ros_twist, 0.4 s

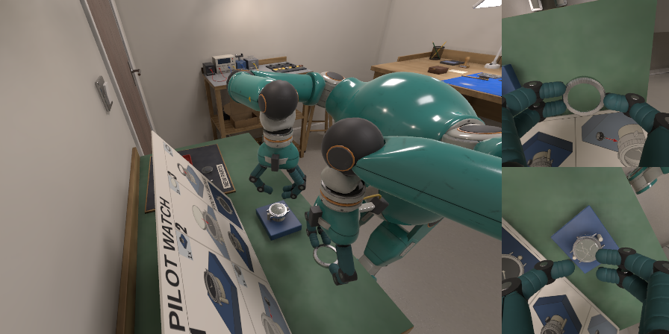R 429 60 94, -1 0 -100, -83 56 1, 22, tips 0 -20 130, 12 19 131, -12 19 131. L 423 251 92, 0 0 -100, 20 98 0, 39, tips 0 28 129, 12 -28 130, -12 -28 131. Base. Camera 622 446 479, -26 -78 -57, -93 35 -5

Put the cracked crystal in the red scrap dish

right_twist: {linear: {x: -0.001, y: 0.015, z: -0.008}, angular: {x: 0.00, y: 0.00, z: 0.00}}
right_gripper: {position: 0.022}
right_thumb: {thumb_x: 0.000, thumb_y: 0.000, thumb_z: 0.000}
right_index: {index_x: 0.000, index_y: 0.000, index_z: 0.000}
right_middle: {middle_x: 0.000, middle_y: 0.000, middle_z: 0.000}
left_twist: {linear: {x: 0.000, y: 0.000, z: 0.000}, angular: {x: 0.00, y: 0.00, z: 0.00}}
left_gripper: {position: 0.025}
left_thumb: {thumb_x: 0.000, thumb_y: 0.000, thumb_z: 0.000}
left_index: {index_x: 0.000, index_y: 0.000, index_z: 0.000}
left_middle: {middle_x: 0.000, middle_y: 0.000, middle_z: 0.000}
cmd_vel: {linear: {x: 0.000, y: 0.000}, angular: {z: 0.000}}
